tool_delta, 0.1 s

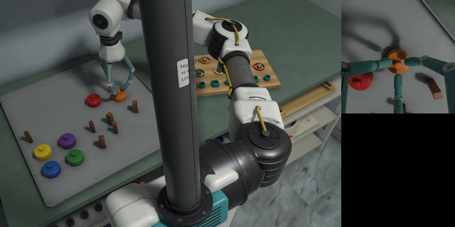R -189 786 835, 0 100 0, 76 0 -65, 26, tips 0 -19 199, 17 9 199, -17 10 199. Base. Camera 836, 0 74 67, 100 0 0

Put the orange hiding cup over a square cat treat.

R500499509500500500496t500503500i497499500m503498500 B500500500
